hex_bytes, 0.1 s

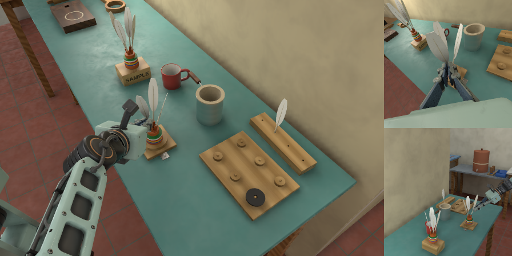R -125 559 500, 18 57 80, 98 0 -22, 3. Base. Camera 693, 0 75 66, 100 0 0

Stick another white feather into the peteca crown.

7E8801822800800800FFE800800800
